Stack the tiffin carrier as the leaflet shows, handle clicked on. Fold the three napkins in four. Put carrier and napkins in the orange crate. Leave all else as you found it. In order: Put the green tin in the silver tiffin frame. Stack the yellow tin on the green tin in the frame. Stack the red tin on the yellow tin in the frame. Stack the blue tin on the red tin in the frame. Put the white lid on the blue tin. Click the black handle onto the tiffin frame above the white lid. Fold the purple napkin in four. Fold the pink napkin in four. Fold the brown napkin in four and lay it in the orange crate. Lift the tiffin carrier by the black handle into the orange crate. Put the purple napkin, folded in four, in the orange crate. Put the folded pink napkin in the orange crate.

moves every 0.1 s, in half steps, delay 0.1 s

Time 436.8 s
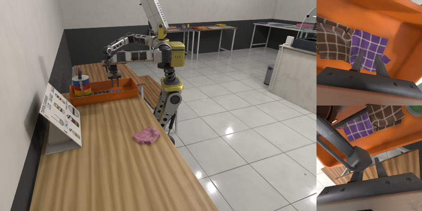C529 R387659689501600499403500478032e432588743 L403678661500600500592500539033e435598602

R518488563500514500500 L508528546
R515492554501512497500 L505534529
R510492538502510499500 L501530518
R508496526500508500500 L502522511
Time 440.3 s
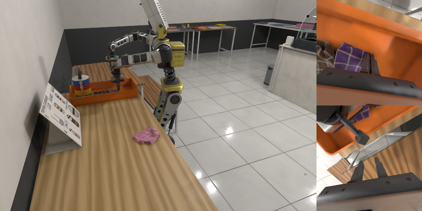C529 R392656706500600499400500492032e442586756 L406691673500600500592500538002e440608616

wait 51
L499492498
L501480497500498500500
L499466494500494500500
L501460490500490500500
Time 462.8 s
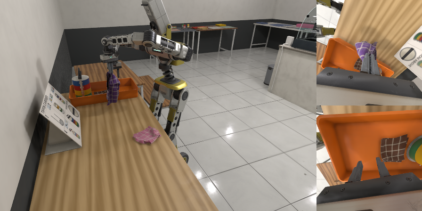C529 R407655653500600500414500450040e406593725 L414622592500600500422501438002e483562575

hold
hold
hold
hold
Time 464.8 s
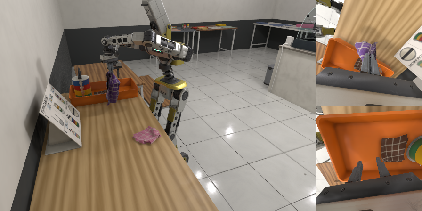C529 R407655653500600500414500450040e406593725 L414622592500600500422501438002e483562575

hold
L503508498
L504518495500498500500
L507530492500496500500
L511538487500496500500
L516544479500496500500
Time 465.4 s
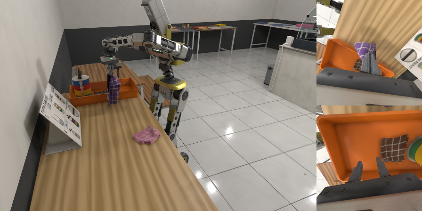C529 R407655653500600500414500450040e406593725 L414626591500600500422501437002e484563574

L522550474
L525552472
L526550469
L528548465e517504469
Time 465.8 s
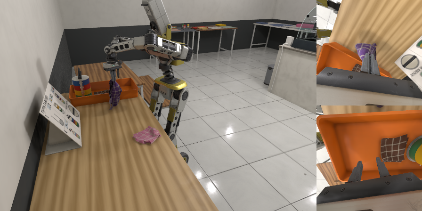C529 R407655653500600500414500450040e406593725 L419636586500600500424501436002e486565567

L528546465
L528544465
L531546466
L530546464
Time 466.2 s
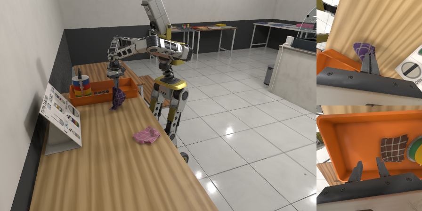C529 R407655653500600500414500450040e406593725 L424645580500600500424501436002e490567561

L530544464
L530544464
L530544464
L528544465
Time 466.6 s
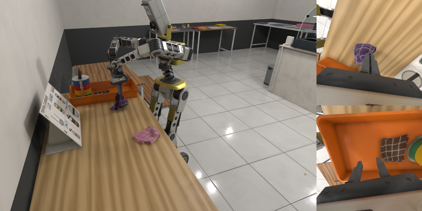C529 R407655653500600500414500450040e406593725 L431656571500600500424501436002e494570554

L530544464e517510481
L530546464
L530544464
L530544464e526532469
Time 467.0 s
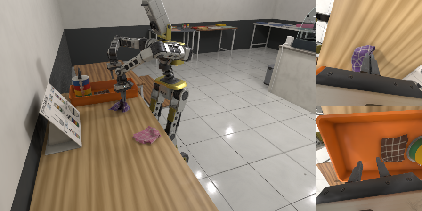C529 R407655653500600500414500450040e406593725 L438665564500600501424501436002e498573549

L530544464e529538467
L530544464e532542468
L532542463e531542470
L532542463e534546471
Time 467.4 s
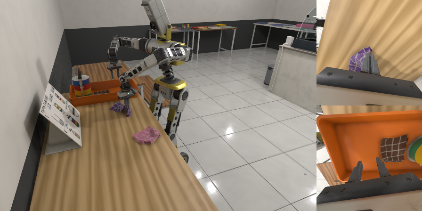C529 R407655653500600500414500450040e406593725 L444675556500600501424501436002e503581543

L532542463e534538475
L533542460e532536479
L531538461e536536479
L528532465e530532485
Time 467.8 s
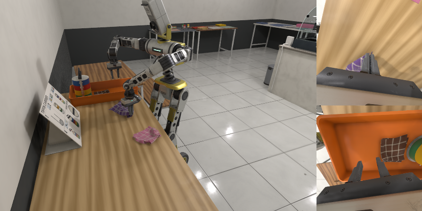C529 R407655653500600500414500450040e406593725 L451684548500600501424501435002e510590538

L525528472
L516520479
L513516486
L507508492
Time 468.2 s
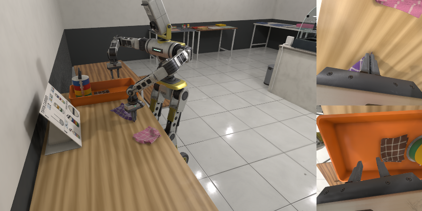C529 R407655653500600500414500450040e406593725 L456690542500600501424501435002e516595535

hold
hold
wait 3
L499498503
hold
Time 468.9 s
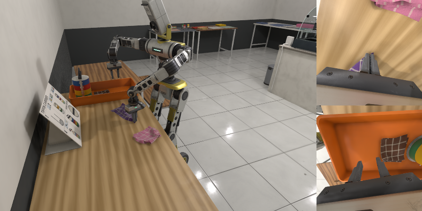C529 R407655653500600500414500450040e406593725 L457691541500600500424501435002e516595535

hold
hold
R502502487
R506502474500498500500
R509504456500496500500e473492453 Le502500499
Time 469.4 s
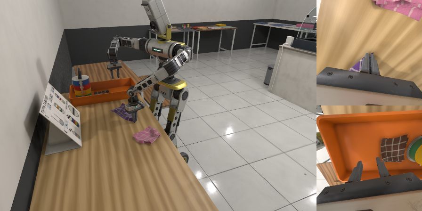C529 R407655652500600500413500450040e405593724 L457691541500600500424500436002e516595535

R513506442500496500497e467490438
R515506426500494500500
R518508416500492500500
R520508410500492500500
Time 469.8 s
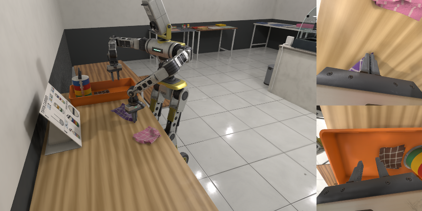C529 R409656642500600500415500448037e398591711 L457691541500600500424500436002e516595535

R520508410498492501497
R520512410497492499500
R518518411499492498500e490502404
R517524414500492500500
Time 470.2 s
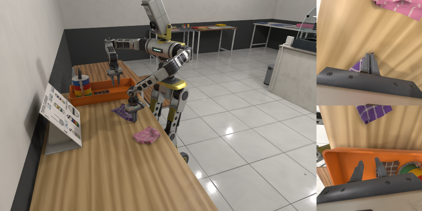C529 R414659621500600500419500442034e393592689 L457691541500600500424500435002e516595535

R516532417498494501500
R514542420498494501500
R512548421498494501500
R513550423500494500500
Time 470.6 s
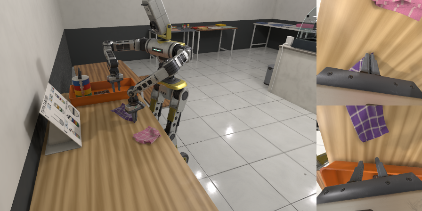C529 R417665603500600500422500438034e394595670 L457691541500600500424500435002e516595535

R513548423500494500500
R511548424498494501500
R511550427498494501500
R512550440e533524442
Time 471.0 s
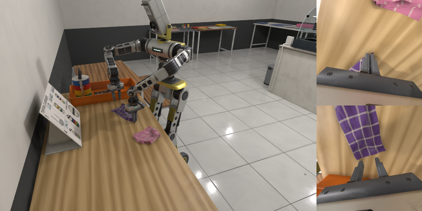C529 R420676587500600501424501435034e400602653 L457691541500600500424501436002e516595535

R509546456500496500500
R505536469
R504526479498498501500
R501516490
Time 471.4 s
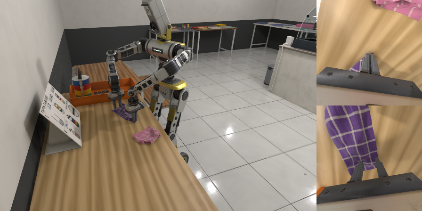C529 R422686576500600501426501432034e407607643 L457691541500600500424500436002e516595535

hold
R500500500
hold
hold
hold
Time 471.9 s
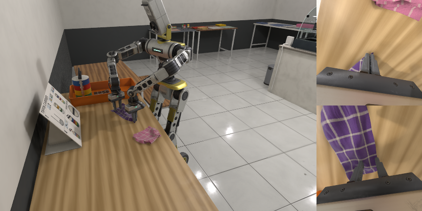C529 R422688575500600500427500432034e408609642 L457691541500600500424500436002e516595535

hold
R498498501
hold
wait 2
R489506509
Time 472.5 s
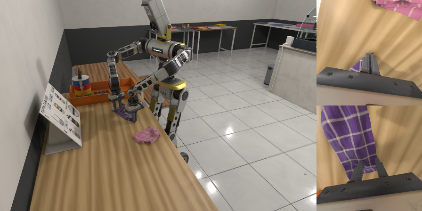C529 R422687575500600500427500432034e408609642 L457691541500600500424501435002e516595535

R480514516
R481518518
R489518513
R494516506
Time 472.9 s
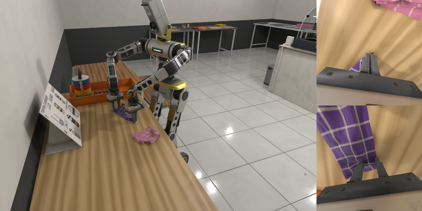C529 R419690578500600500427500432034e406610644 L457691541500600500424501436002e516595535

R497514502
R500510500
R500506500
hold
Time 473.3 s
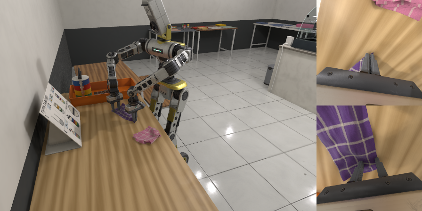C529 R418692578500600500427500432034e407611645 L457691541500600500424500435002e516595535

hold
R500504500499500498493
hold
R501504502502500499500
hold
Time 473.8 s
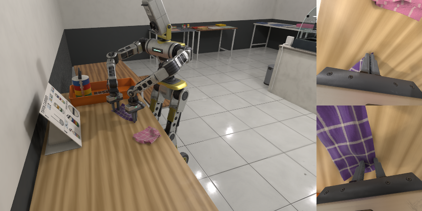C529 R418692578500600500427500432027e406611645 L457691541500600500424500435002e516595535

hold
hold
R501504502500500500493
hold
hold
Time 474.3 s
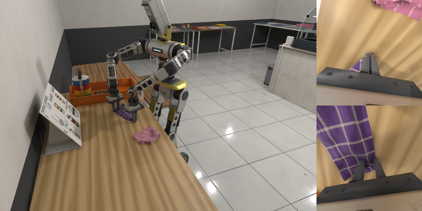C529 R418692578500600500427500432027e407611645 L457691541500600500424500436002e516595535

hold
R501504502502500499493
hold
hold
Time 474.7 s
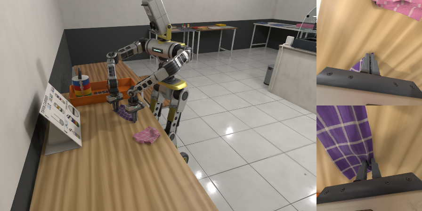C529 R418692578500600500427500432013e407611645 L457691541500600500424500436002e516595535

hold
R501504502500500500495
hold
R501504502499500498497
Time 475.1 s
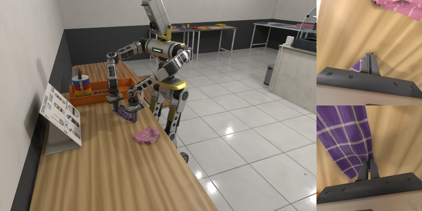C529 R418692578500600500427500432007e407611644 L457691541500600500424500436002e516595535

hold
hold
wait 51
R501492502 L500492500
R504478502 L501484502
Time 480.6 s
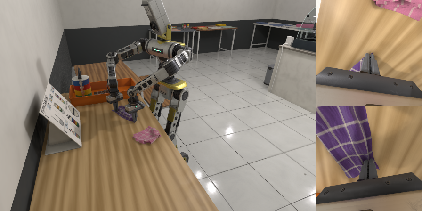C529 R418692578500600500427500432002e406611645 L457691541500600500424500435002e516595535

R504464502 L504472502
R506456503 L507462505
R508450507 L509454508e511466496
R510450510 L511454512
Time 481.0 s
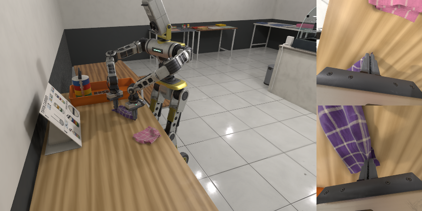C529 R419686579500600500427500432002e405608646 L458685542500600500424500436002e519592534

R510458510 L509462508
R508470507 L508472507
R504484502
L500494500
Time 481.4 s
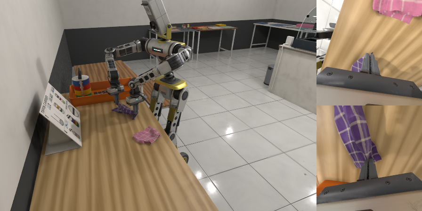C529 R421677581500600500427500432002e403603648 L460677544500600500424500436002e522586533

L500500500
hold
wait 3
R502502499
hold
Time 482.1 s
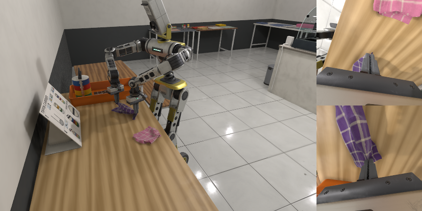C529 R421676581500600500427500432002e403603649 L460676544500600500424500435002e522586533

hold
hold
R500488500 L500490500498498501500
R501476502499498503500 L499478498
R501462502e495474503 L498466497498496504500
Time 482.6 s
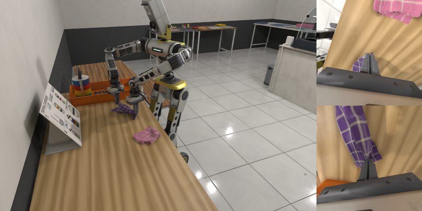C529 R422676581501600500427500432002e403603648 L460676544500600500424500435002e522585533

R502450503498498504500e492468507 L496456498498494504500
R502436503e492460509 L495442496496492505500
R502426503496500505500 L493432495496492505500e514460504
R498420501494500506500 L490428494496496505500e512458505
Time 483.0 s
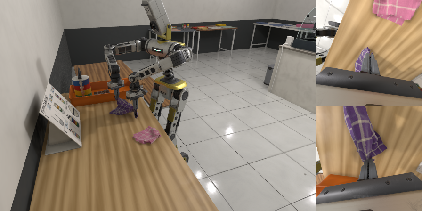C529 R422666582498600498428497431002e401596650 L459666543497600498427497432002e525580533

R493422500494500506500 L486430492494500506500e510464506
R489422497496502505500 L483432491494502506500e508468507
R488422495496504505500 L482432492494504506500
R485422497494504506500 L479430491494504506500
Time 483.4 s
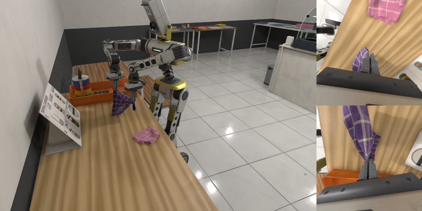C529 R421649581494600494427492432002e400587652 L457651542493600494428491432002e527572534

R482424497494504506500 L478432490496504505500
R481424495496504505500 L475434489496504505500
R480426493498504504500 L473436490498504504500
R481434495498504504500 L476444491498502504500
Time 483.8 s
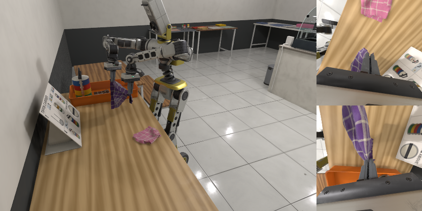C529 R417632581490599490426486434002e400580654 L452637539489599490426485434002e528567536

R484446496 L479454491497502502500e490480510
R488460495499502503500 L485466495498502501500e492482509
R491472496499502503500 L488474495498502501500
R495486499
